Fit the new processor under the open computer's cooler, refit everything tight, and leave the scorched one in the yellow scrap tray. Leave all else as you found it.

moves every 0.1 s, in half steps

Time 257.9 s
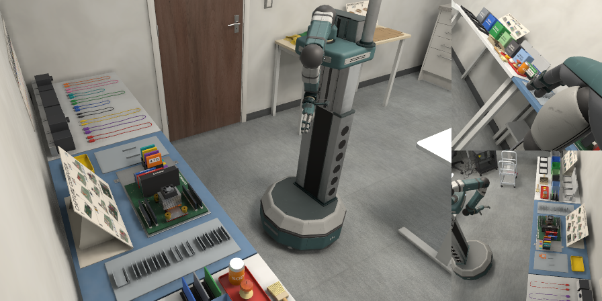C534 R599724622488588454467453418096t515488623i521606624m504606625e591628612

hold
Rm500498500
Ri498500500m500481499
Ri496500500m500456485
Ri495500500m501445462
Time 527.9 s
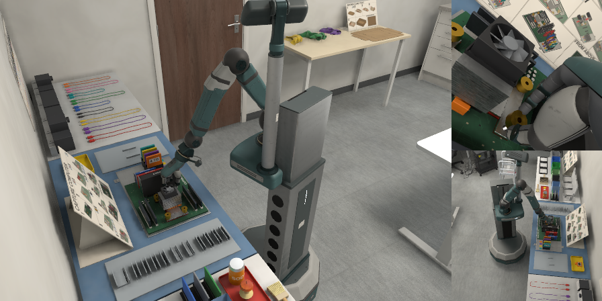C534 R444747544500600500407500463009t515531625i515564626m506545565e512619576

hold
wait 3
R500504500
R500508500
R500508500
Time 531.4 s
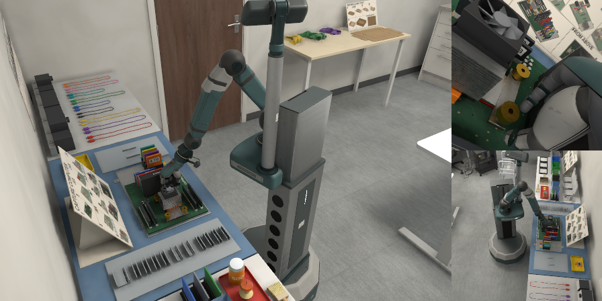C534 R442750548500600500406500466016t515525625i515569626m507543573e508621576

R499498502
hold
hold
R500498500
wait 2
Rt500503500i500498500
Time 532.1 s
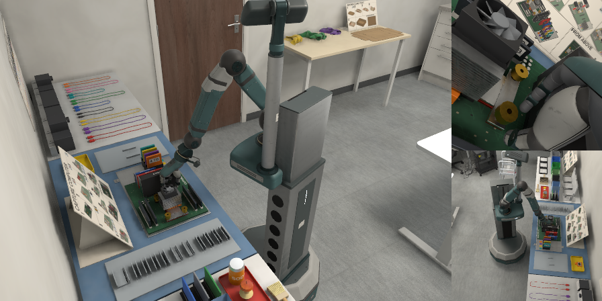C534 R442750548500600500406500466016t515525625i515568626m507544574e509621576

Rt500506500i500494500
hold
Rt500507498i500494498
Rt501516495i502486495m500500497
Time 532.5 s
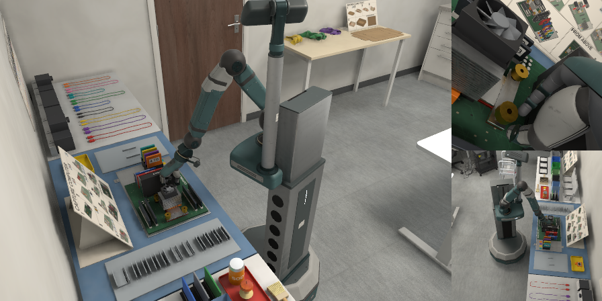C534 R442750548500600500406500466005t515533624i516561625m507544574e509621576

R498500499t500500499i499500500m499500500
R495500496i499503502m500500501
R497500486500498500500t500495502
R502500473500494500500t500497502m500500501
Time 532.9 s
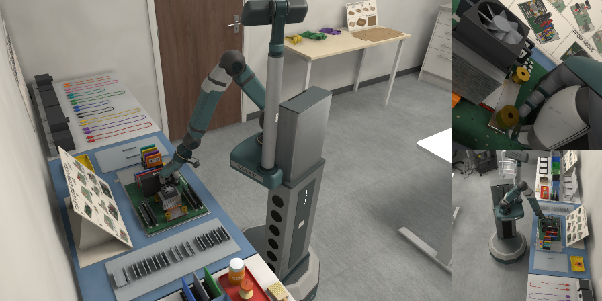C534 R441750547500600500406500465007t513531624i515562626m507544574e508621576

R504500465499492502500t501499501i500501500
R507500460499490502500
R511500470t508505500
R519500488500496500500t509510499
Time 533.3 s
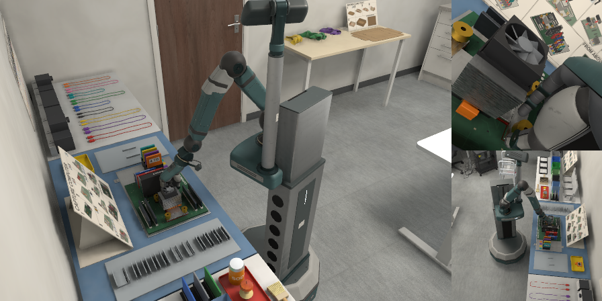C534 R443750541500600500408500460014t512524626i515562625m506544574e509621573

R519500511500502500500t506511498
R509500527500506500500
R497500535500508500500t499500500
R495502541500510500500t498498500i500497499
